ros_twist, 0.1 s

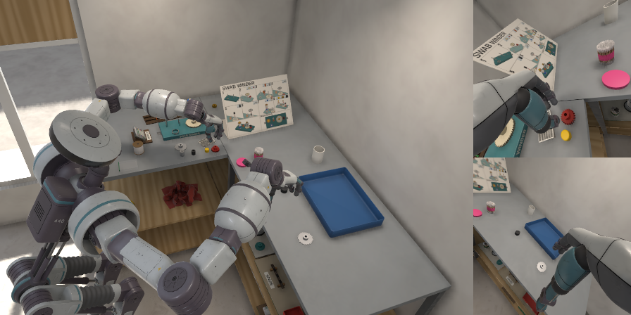R 661 -496 315, 0 0 -100, 100 0 0, 119, tips 21 -14 152, 30 130 154, 6 130 155. L 856 189 76, 0 0 -100, -99 -13 0, 25, tips 22 -36 153, 34 -81 155, 9 -81 155. Base. Camera -129 -1147 1387, 49 57 -66, 78 -63 4

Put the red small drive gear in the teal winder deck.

right_twist: {linear: {x: 0.000, y: 0.000, z: 0.000}, angular: {x: 0.00, y: 0.00, z: 0.00}}
right_gripper: {position: 0.119}
right_thumb: {thumb_x: 0.000, thumb_y: 0.000, thumb_z: 0.000}
right_index: {index_x: 0.000, index_y: 0.000, index_z: 0.000}
right_middle: {middle_x: 0.000, middle_y: 0.000, middle_z: 0.000}
left_twist: {linear: {x: -0.003, y: -0.041, z: -0.048}, angular: {x: 0.00, y: 0.00, z: 0.00}}
left_gripper: {position: 0.025}
left_thumb: {thumb_x: 0.000, thumb_y: 0.000, thumb_z: 0.000}
left_index: {index_x: 0.000, index_y: 0.000, index_z: 0.000}
left_middle: {middle_x: 0.000, middle_y: 0.000, middle_z: 0.000}
cmd_vel: {linear: {x: 0.000, y: 0.000}, angular: {z: 0.00}}
